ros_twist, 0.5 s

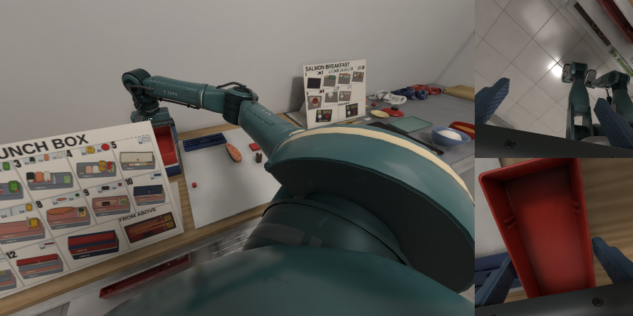R 593 -278 92, 0 2 -100, 52 85 1, 96. L 273 330 223, 0 0 -100, 0 -100 0, 110. Base. Head -53 42. Camera 80 -67 442, 45 -59 -67, -80 -60 0

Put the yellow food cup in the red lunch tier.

right_twist: {linear: {x: -0.018, y: -0.011, z: 0.070}, angular: {x: 0.00, y: 0.00, z: -0.12}}
right_gripper: {position: 0.096}
left_twist: {linear: {x: 0.000, y: 0.000, z: 0.000}, angular: {x: 0.00, y: 0.00, z: 0.00}}
left_gripper: {position: 0.110}
cmd_vel: {linear: {x: 0.000, y: 0.000}, angular: {z: 0.000}}
head: {pan: 0.00, tilt: 0.00}
